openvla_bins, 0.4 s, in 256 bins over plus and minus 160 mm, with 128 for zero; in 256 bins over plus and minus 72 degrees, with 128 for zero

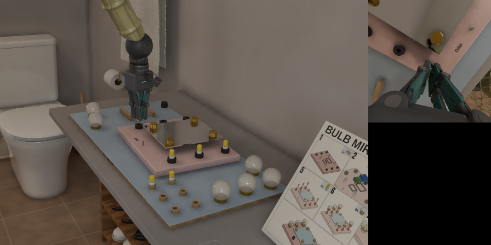R -151 -31 1547, -4 93 37, -76 21 -61, 7. Camera 652, 4 -92 -38

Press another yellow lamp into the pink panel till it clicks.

127 142 134 128 128 128 0
